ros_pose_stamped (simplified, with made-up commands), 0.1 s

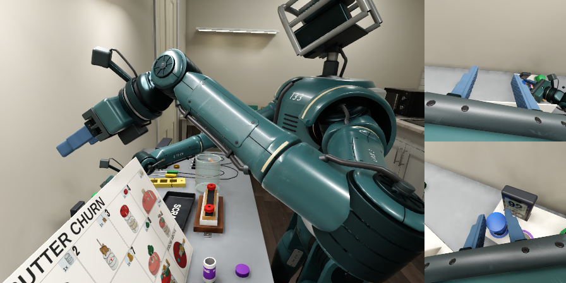R 660 149 69, 57 54 -62, 69 -73 0, 34. L 534 357 360, 82 -7 -56, -9 -100 -1, 61. Base. Camera 273 768 499, 8 -96 -28, -99 -10 4
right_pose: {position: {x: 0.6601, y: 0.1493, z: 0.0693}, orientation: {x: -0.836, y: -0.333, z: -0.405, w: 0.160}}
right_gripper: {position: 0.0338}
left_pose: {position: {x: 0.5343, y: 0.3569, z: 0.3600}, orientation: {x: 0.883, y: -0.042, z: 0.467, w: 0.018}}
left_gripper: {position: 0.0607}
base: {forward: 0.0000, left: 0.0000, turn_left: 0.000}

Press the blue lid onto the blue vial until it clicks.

right_pose: {position: {x: 0.6595, y: 0.1481, z: 0.0564}, orientation: {x: -0.839, y: -0.333, z: -0.399, w: 0.159}}
right_gripper: {position: 0.0167}
left_pose: {position: {x: 0.5356, y: 0.3574, z: 0.3590}, orientation: {x: 0.884, y: -0.042, z: 0.466, w: 0.019}}
base: {forward: 0.0001, left: 0.0000, turn_left: 0.000}
